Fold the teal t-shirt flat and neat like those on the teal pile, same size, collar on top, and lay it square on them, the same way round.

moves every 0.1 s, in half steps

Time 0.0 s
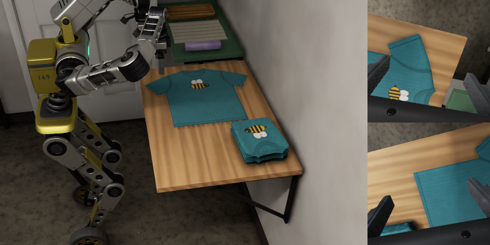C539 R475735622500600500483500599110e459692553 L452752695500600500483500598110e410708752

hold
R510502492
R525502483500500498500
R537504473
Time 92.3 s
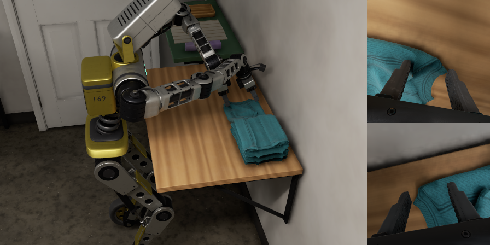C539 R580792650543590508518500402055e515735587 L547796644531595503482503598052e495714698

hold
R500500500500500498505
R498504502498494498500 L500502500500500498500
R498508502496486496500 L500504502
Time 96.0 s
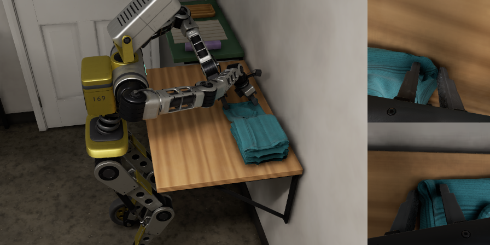C539 R580801649547587514540493409030e519740580 L547801642538593498483509598024e495717698

R502506494 L502504496
R502506494500502500497 L502504496502500502497
R502506494 L500504496
R504506494500500502497 L500504498500500500497
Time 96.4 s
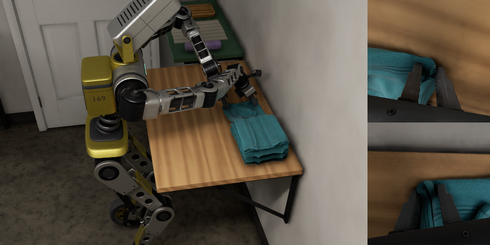C539 R580801649548587514540492409024e520740579 L548801641537593499483508598018e496717697

L500504498
R502506494500500502497 L500504498500500500497
R502506494 L500504496
R502506494500502500497 L500504496500500502497
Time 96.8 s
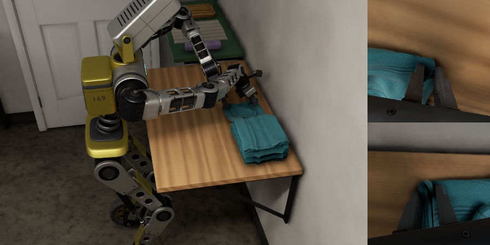C539 R580801648547587514541493409018e520740578 L548801640538593498484508598012e496718697

R504506494 L500504496
R504506494500500502497 L500506496500500500497
R502506494500500502500
R502506494500502500497 L500506498502500502497
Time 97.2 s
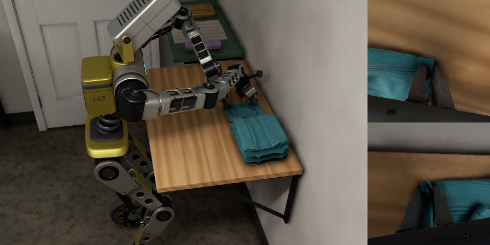C539 R581801647547587514541493409012e521740577 L548801639538593498483508598006e496718697

R504506494
R502506496500500502497 L500506500
hold
R502508498500500502497
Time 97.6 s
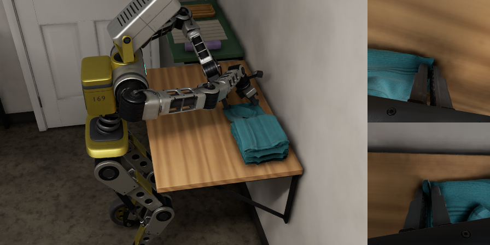C539 R581800647547587514540493409010e521740577 L548801639537593499484508598006e496718696

hold
hold
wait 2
R498496502500502500497 L496494504498500500497
R496484506 L494484510498500500504
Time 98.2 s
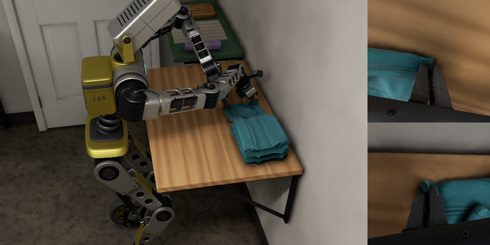C539 R581800647547587514540493409005e521739577 L547800640538593498484508598005e496717697

R494472510498502500500 L494474512498498500504
R492464512 L492468510498498500500
R492462512500502500500 L490464510
R492460510498502500504 L492460512498498500500e479474517
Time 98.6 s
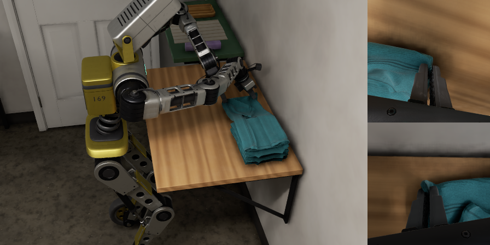C539 R579793649547587513539492408005e521736578 L546794642538593498483509598005e492714701

R492456508498502500500 L492456508496498500500e479472515
R490452508498502498500 L490452506e482474511
R490448504498504498500 L490450502498498500500e479476515
R492446500 L490448500496498500500e480476511
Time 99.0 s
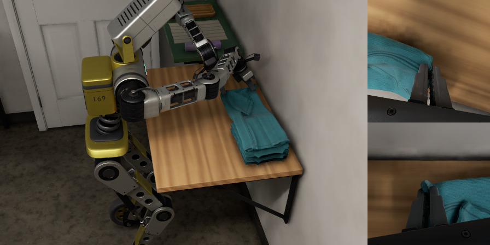C539 R577781651549587510537490408005e521730579 L543782643538592496481512597005e488708704

R492444496500502500500 L490446496496498500500
R492442490498504500500 L492444490496498498500
R495444484 L493444482
R495446480498502500500 L495446478498498500500
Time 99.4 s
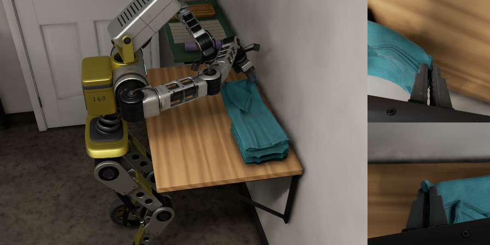C539 R575770649549587508535489407005e523723576 L542771641539592494481515597005e485703705

R495448474498502500500 L495450474496498500500
R495452472498504500500 L495454472
R497456470 L497456470496500498500e503472484
R499458470498502500500 L499458468496498498500
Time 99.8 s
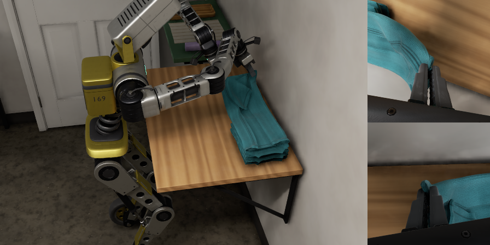C539 R574757642549587506533488406005e525717570 L541759634540591492480518596005e485698702

R501462470498502500500 L501462468
R503468470498504500500 L503468470496498500500
R505472470 L505472470
R505476474500502498500 L505476472
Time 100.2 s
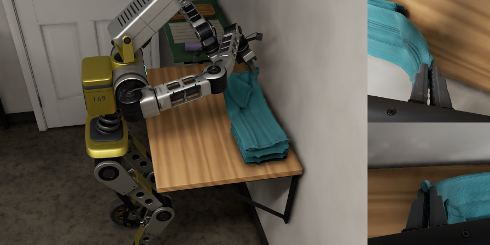C539 R575750635550587504531487406005e527713565 L542752627541591490479520596005e487694697

R505480474 L503480474498500498500
R505484478498502500500 L503484480
R502490488 L502490488498500500500
hold
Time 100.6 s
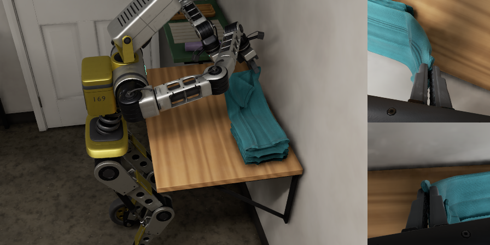C539 R575747631550586503530486406005e528711561 L542749624541591490479521596005e489692694

hold
hold
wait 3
R504494488502500500500 L502494488
R507486476504502500500 L507486476
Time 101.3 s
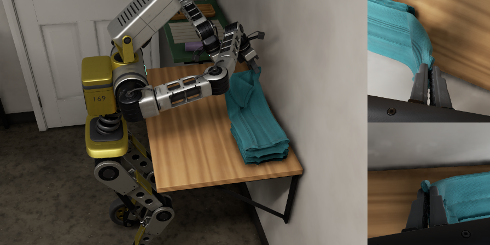C539 R576746630550586504530487406005e528711560 L543748622541591489479521595005e489692694

R511482466506504502500 L509482468
R511482464506504502500 L509482464
R511484462506502500500 L510482460
R512486456506502500500 L512484454e516482457
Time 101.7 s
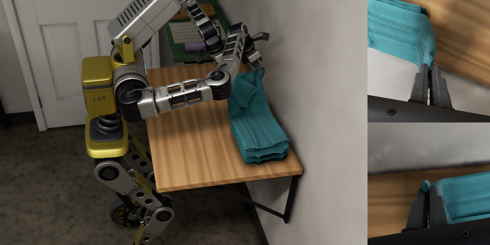C539 R578743622550587507528491404005e529710552 L545744614541591489479521596005e493690687

R514488451508504502500 L514486451
R514488449508504502500 L514488447
R516494445508504502500 L514492445498498502500
R516498443508506502500 L516496443
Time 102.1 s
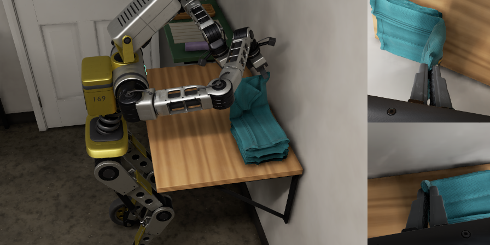C539 R581741609548587510525498403005e530711540 L548742602540591489478521595005e497687675

R516502441510506502500 L516502439
R518506439510504502500 L516506437
R518512437508504502500 L516512437
R518518439510504502500 L518516439e514508439
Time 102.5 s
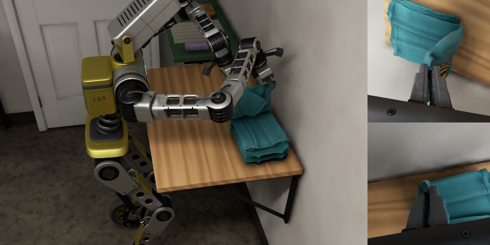C539 R585743596547587515522505403005e529714527 L552744588540591490478521595005e502689662

R518524441510506502500 L518522441e512510438
R516528443510506502500 L516526443500500500500
R516532447510504502500 L516532445
R516538451510504502500 L516536449
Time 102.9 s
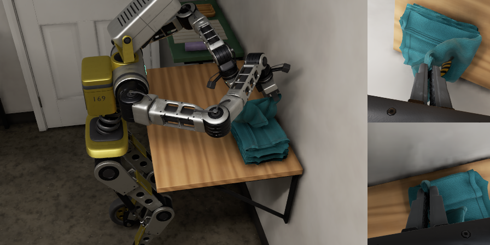C539 R589749583546586520518513403005e526720515 L556750575540591490478520595005e505693648

R516542455510506502500 L514540453498500502500
R514542459510506502500 L512544458
R513544462508504502500 L513544464
R513546468508504502500 L511544468
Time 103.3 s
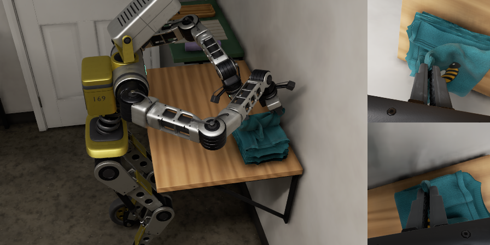C539 R592759574546586524514520403005e523726507 L559760566539592489477521595005e507701638

R511546472508504502500 L509544472e501526466
R509546476508504502500 L509544476e499522468
R507544482508504502500 L507542480
R505542486508504502500 L505542484
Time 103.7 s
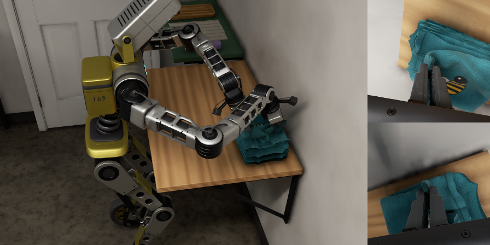C539 R594769570545585528511526404005e520731503 L560770561539592489477521595005e507707631

R502540488506504500500 L502540488
R502536490506504500500 L502536492e506536492
R502532494506502502500 L500532494500500502500e508546496
R502528496504502502500 L500526496e506540500
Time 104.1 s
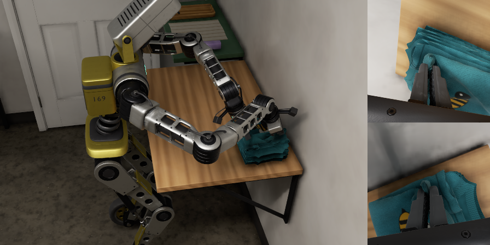C539 R594777568545584531509530405005e518735501 L561777559538592489477521595005e508715629

R500516498502502500500 L500514498e504524498
hold
hold
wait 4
L500502500
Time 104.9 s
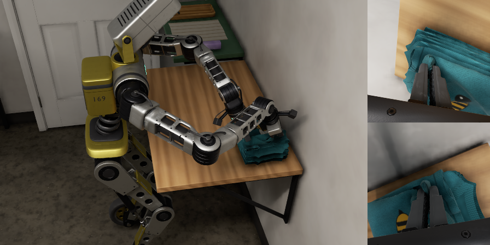C539 R594778568545584531508531405005e518736500 L561778559538592489477521595005e508718629

hold
hold
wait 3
R500490508 L498490508
R497478516498498500500 L495478516
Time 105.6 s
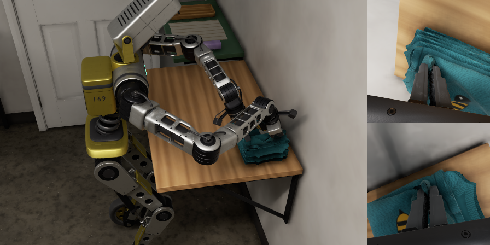C539 R594777568545584531508531405005e518735501 L561778560538592489477521595005e508717630

R495472522494498498500 L495472520
R493470526494498498500 L493470524502498500500
R493466528494496500500 L491466528
R491464532494496500500 L491464532502500500500
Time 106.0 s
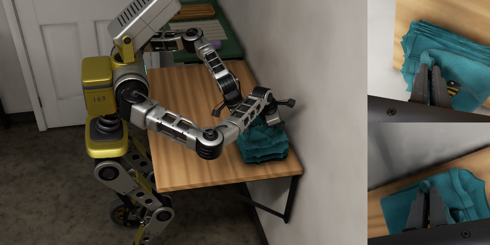C539 R593770574545585528511526404005e521732504 L559771565539592490477520595005e509712636

R491462536494498498500 L491462536502500500500
R490462540494498498500 L491460538
R488460542492496498500 L488460542502500500500e496464540
R488460544492496498500 L488460544502500500500
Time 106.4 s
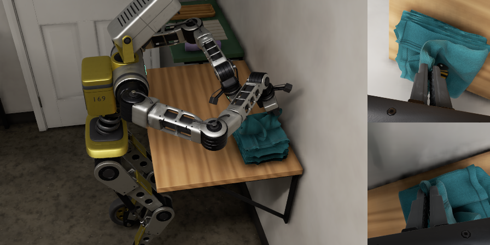C539 R590762582546585525513521403005e524728510 L557762574539592491477519596005e509705645

R488460546492496500500 L486462545504500500500
R488460548492496500500 L486462547
R488462548492496498500 L488462548
R486464547492496498500 L488464548502498500500
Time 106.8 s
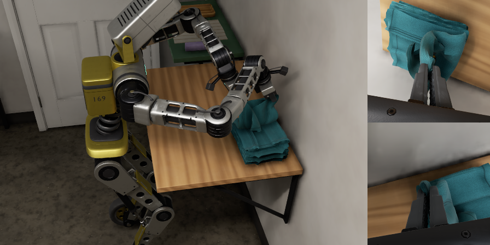C539 R588754591545586521516516403005e528722520 L555755583539592493477517596005e508700656

R488466548492496498500 L488466548
R488468548492496498500 L486470545502500500500
R488472544492496498500 L488472544502500500500
R488474542494496498500 L488476542e485480535
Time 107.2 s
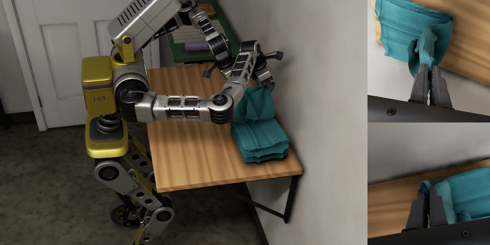C539 R585746603546587517520508402005e530717530 L552747594540592494477516596005e505696665

R490478540494498498500 L490480540502500500500
R491482536494498500500 L491482536504500500500
R493486532496498500500 L491486532
R493490526496498498500 L493490526
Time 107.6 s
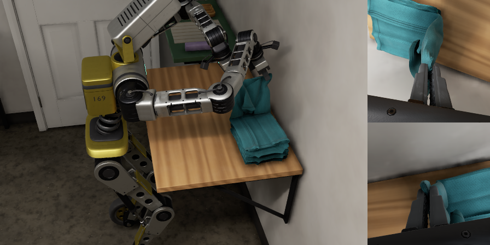C539 R583742611547587514522505402005e530713539 L549743602540592496477514596005e502693672

R497496516 L497494516
R500498506
L500500500
hold
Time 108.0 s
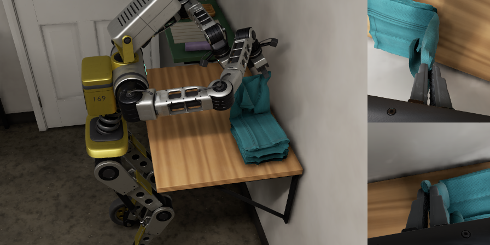C539 R582741613547587513522503402005e530713541 L549742604540592496477514596005e501693674

hold
hold
hold
hold
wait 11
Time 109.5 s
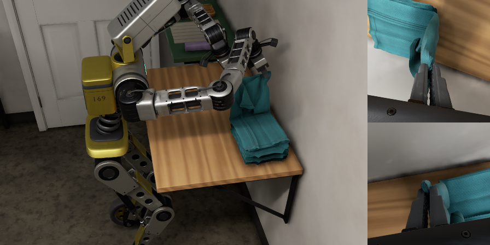C539 R582741613547587514522503403005e530713541 L549742605540592496477514596005e501693674

R502506492502500502500 L502506492
R505514484 L505514484
R507518478504502500500 L505518478
R507520476506502500500 L505520476
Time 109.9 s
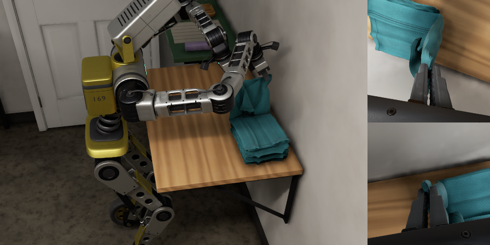C539 R583743610547587515521505402005e531714538 L550744602540592496477514596005e503694671

R507522474506502502500 L507522476498500500500
R507524472504502502500 L507524472
R509528470506502500500 L509526470
R509528468506504500500 L507526468
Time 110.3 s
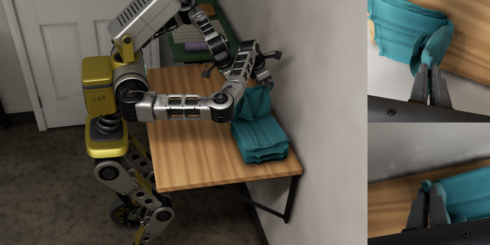C539 R585749604546587518520510402005e530719530 L551750596540592496477515596005e505697666

R509530466506504502500 L509528466498500502500
R511530466508504502500 L509530466e509512466
R511532464508504502500 L509532464
R511532462508502500500 L509532462
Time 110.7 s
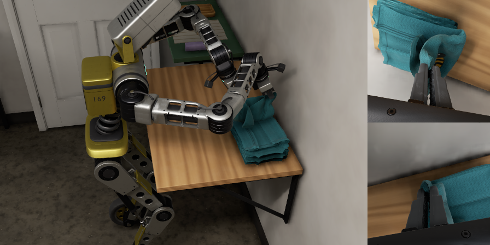C539 R587756596545587521516515403005e529724522 L554756588539592495477515596005e507700658

R511532462508502500500 L509532462498500500500
R512532460508504502500 L509532462
R509532462508504502500 L509532462
R509534462508504502500 L509532462498500500500
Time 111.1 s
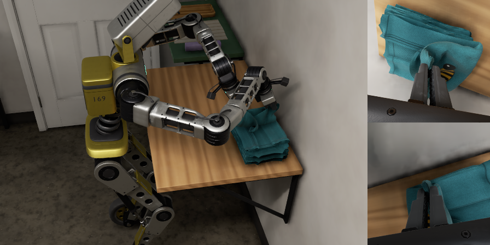C539 R589762589545586525514521403005e526729514 L556763581539592494477516596005e509705650

R511532464508504500500 L509532462
R511532464508504500500 L511530464498500502500
R509530466506502502500 L509528466
R509528468506502502500 L507528468
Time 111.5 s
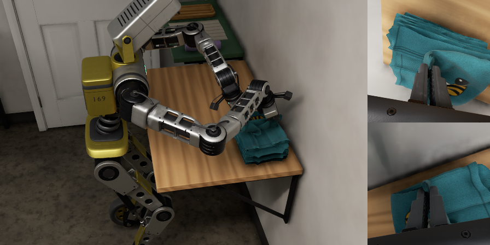C539 R591769581545585529512527404005e522733508 L558770573538592493476516596005e510711641

R509526470506504500500 L507526470
R509524472506504500500e487506479 L507524472e495514468
R509522474506502502500 L507522474498500500500e495510472
R507520474506502502500 L507520476
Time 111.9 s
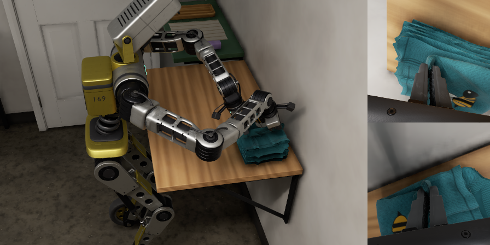C539 R593775574545584532509531405005e520735503 L560775566538592493477517596005e509715634

R505518478506502500500 L505518478
R505516482 L505514482
R504508490 L502508490
hold
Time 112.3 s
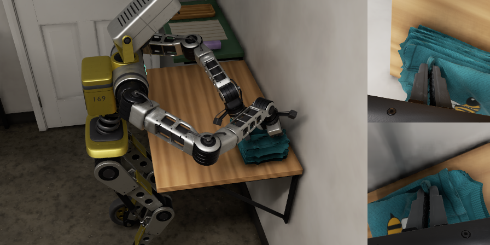C539 R594779570545583534509534406005e518737501 L561779562538592493477517596005e508718630

hold
hold
R500498496498500500533 L500498494496500500533
R502498492496500500500 L502498490494500500500
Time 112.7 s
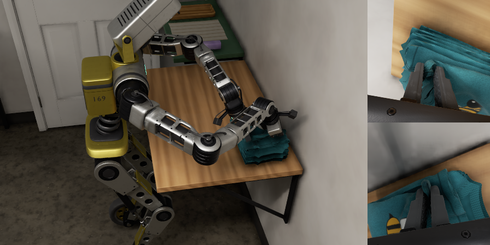C539 R594778569545583533509533406022e518736501 L561779561538592491477519595032e508718630

R504498488494502500500 L502498488492500498500
R503498486494500500500 L505498486492500498500
R502496488494500500500 L504498488492500498500
R502496490494500500500 L502498490494500498500
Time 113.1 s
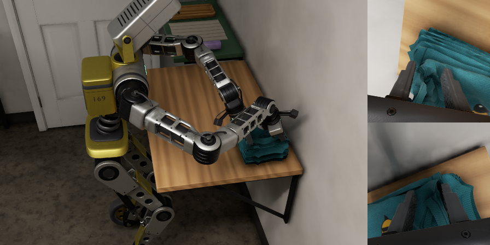C539 R595778566545584529508528404038e518735501 L562779558539591486477525594038e509718630

R502498494 L500498496496500500500
hold
hold
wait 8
R498494500498500500532 L500492500500500500522
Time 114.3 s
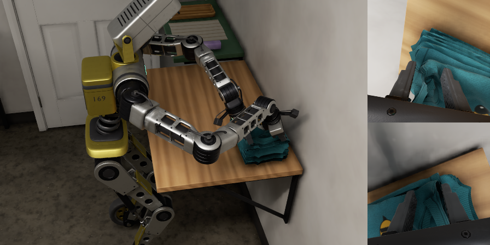C539 R595778566545585528508528404038e518735501 L562778558539591485477526594038e509718631

R498486500496498500500 L498484500500502502500
R498480500494498500500 L496478502
R496476500494498500500 L494476504500502502500
R494474498494496500500 L490474506500502504500
